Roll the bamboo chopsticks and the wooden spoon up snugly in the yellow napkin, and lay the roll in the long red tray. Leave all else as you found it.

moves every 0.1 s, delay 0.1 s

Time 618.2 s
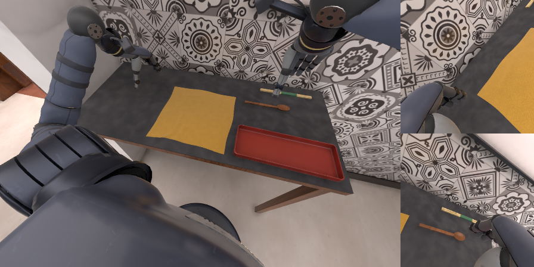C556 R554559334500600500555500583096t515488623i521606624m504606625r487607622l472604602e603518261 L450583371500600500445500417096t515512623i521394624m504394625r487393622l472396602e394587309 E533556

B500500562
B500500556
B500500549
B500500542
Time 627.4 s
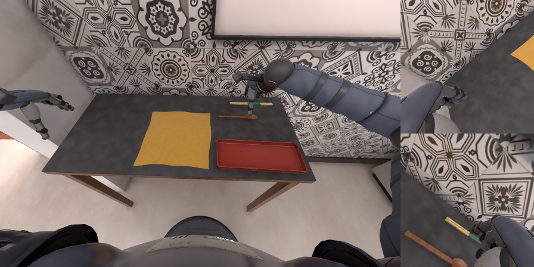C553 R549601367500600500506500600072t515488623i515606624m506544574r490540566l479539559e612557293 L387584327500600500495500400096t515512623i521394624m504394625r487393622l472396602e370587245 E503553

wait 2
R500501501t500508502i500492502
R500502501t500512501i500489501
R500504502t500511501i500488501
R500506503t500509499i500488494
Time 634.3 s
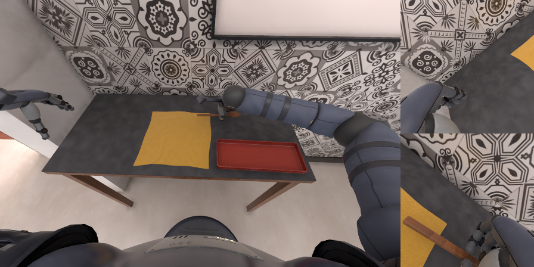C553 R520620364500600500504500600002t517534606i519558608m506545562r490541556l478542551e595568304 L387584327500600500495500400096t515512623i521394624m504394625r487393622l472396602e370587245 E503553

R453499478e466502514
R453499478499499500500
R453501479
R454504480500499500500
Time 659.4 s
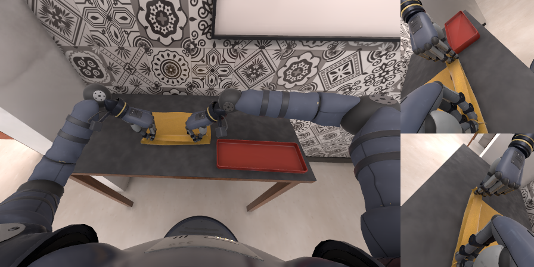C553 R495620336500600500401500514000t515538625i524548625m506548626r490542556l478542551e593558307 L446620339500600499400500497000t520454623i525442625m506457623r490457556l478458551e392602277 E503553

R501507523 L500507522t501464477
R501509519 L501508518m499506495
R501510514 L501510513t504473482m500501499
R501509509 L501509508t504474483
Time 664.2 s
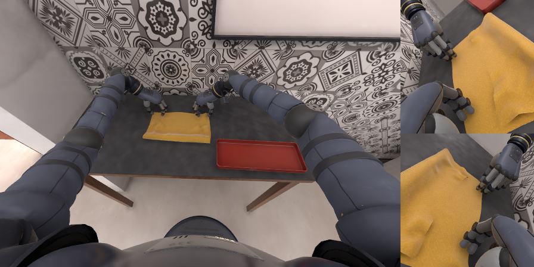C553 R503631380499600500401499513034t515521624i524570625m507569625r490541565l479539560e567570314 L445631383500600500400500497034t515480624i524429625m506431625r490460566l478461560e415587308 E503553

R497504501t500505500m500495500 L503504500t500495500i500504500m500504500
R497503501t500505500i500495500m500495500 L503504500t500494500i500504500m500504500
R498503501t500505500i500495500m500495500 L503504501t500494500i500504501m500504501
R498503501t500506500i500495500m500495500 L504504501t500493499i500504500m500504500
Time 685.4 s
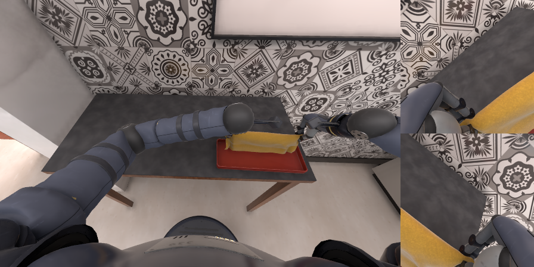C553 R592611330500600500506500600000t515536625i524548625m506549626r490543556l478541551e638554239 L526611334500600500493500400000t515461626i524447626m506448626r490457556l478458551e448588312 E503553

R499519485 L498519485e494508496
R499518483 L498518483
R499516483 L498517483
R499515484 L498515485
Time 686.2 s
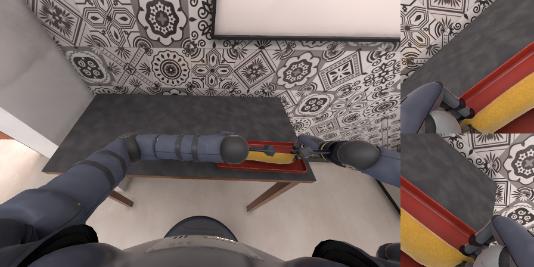C553 R591626318500600500506500600000t515536625i524548625m506549626r490543556l478541551e638551234 L525626323500600500493500400000t515461626i524447626m506448626r490457556l478458551e445595308 E503553

R501506504 L499505505
R501503504i492481490 L500503505
Rt504530486i496491496m499490492r500499502l500499501 Lt504468484i496512494m499511492r500501502l500501501
Rt501505497i500510501m500510499r500499504l501499503 Lt501496496i499494499m500492498r500501503l500501503
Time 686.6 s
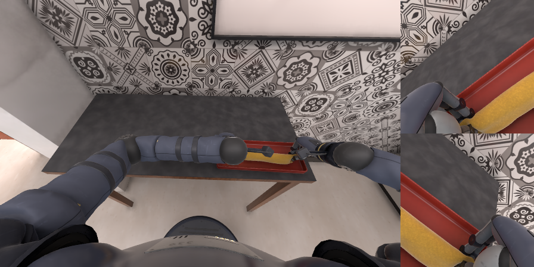C553 R591629320500600500506500600000t515536625i524548625m506549626r490543556l478541551e638553236 L525629324500600500493500400000t515461626i524447626m506448626r490457556l478458551e445596308 E503553

Rt500485500i500523501m501521500r500496507l501498507 Lt500518498i500482500m500479499r500502508l501503506
Rt500479500i500522500m502526501r500498507l500499505 Lt499523499i500481499m499479500r500502507l501502507
Rt500479501i499519499m502519501r500499505 Lt499523500i500484499m499483501
Rt500491500i499507499m501508500r500501503l500500502 Lt500509500i500494499m500495500r500501503
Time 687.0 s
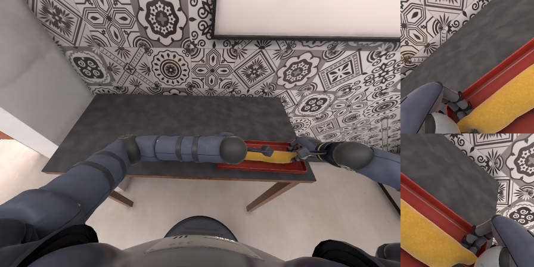C553 R592629320500600500506500600025t515527624i524567626m506567625r490540563l479539557e638553236 L525629324500600500493500400027t515473624i524432626m507430625r490459563l479461557e444596308 E503553

Rt500499500m500501500r500500502l501499502 Lr500500502l500500501
Rl501500502 Lt500499501
hold
Rl500500501
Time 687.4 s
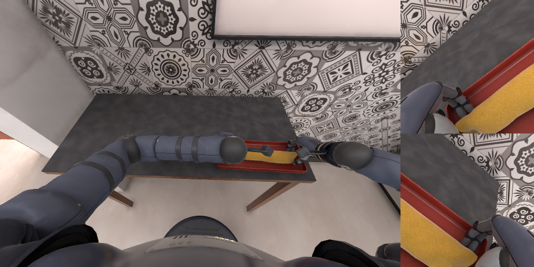C553 R592629320500600500506500600041t515519624i523575625m506575625r490540566l479539559e638553236 L525629324500600500493500400042t515482624i524425625m507425625r490460566l478461559e444596308 E503553

Lt500499500
R499499500 L500499500
hold
R500499500
R500499500 L499499500
hold
R500499500 L500499500
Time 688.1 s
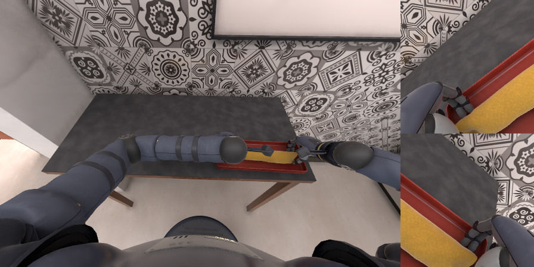C553 R592628320500600500506500600040t515519624i523575625m506575625r490540566l479539560e638553236 L525628324500600500493500400040t515481625i524425625m507425625r490460566l478461559e444596308 E503553

hold
hold
hold
R500496500 L499496500
R500491500 L499491500
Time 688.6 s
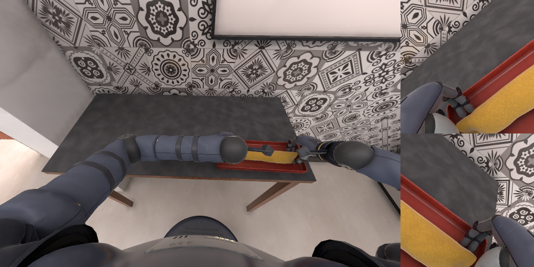C553 R592628320500600500506500600040t515519624i523575625m506575625r490540566l479539560e638553236 L525628324500600500493500400040t515481625i524425625m507425625r490460566l478461559e444596308 E503553

R501484499 L499484500
R502478499 L498479499e502489507
R506473500 L494474500e498478513
R510471499 L489470501e492468518
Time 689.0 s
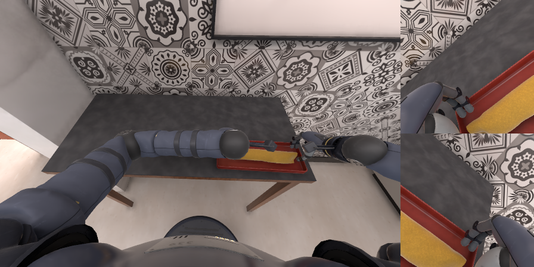C553 R592620320500600500506500600040t515519624i523575625m506575625r490540566l479539560e638550234 L524620324500600500493500400040t515481625i524425625m507425625r490460566l478461559e445593310 E503553

R517469499 L481469501e484463518
R524469498 L475469501e477461516
R527470498 L473470502e473460513
R527473499 L474473502e474462509
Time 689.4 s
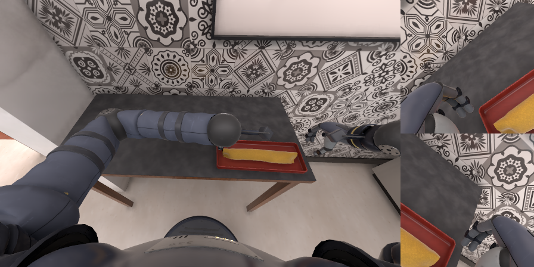C553 R601607319500600500506500600040t515519624i523575625m506575625r490540566l479539560e637543226 L516607325500600501493501400040t515481625i524425625m507425625r490460566l478461559e438578317 E503553

R520480499 L480480501e479467506
R513488499 L487488501e486475503
R507494500 L494494501e492484502
Le497493501
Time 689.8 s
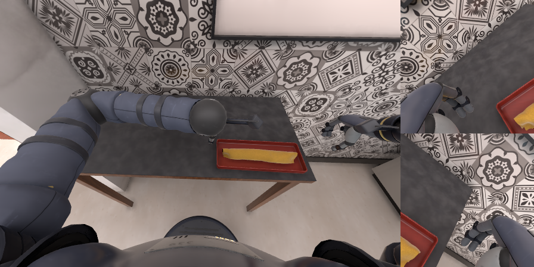C553 R609599319500600500506500600040t515519624i523575625m506575625r490540566l479539560e636538220 L508599325500600500493500400040t515481625i524425625m507425625r490460566l478461559e429564320 E503553

hold
L500500500
hold
hold
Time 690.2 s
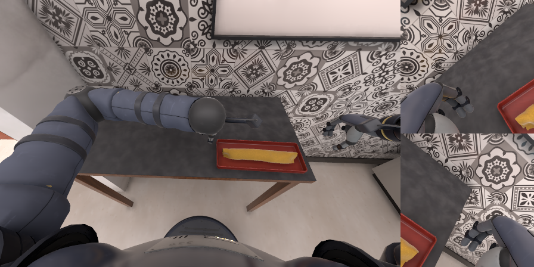C553 R609599319500600500506500600040t515519624i523575625m506575625r490540566l479539560e636538220 L508599325500600500493500400040t515481625i524425625m507425625r490460566l478461559e428562320 E503553

hold
hold
hold
hold
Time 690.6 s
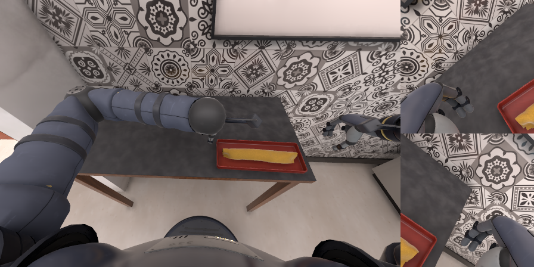C553 R609599319500600500506500600040t515519624i523575625m506575625r490540566l479539560e636538220 L508599325500600500493500400040t515481625i524425625m507425625r490460566l478461559e428562320 E503553

done
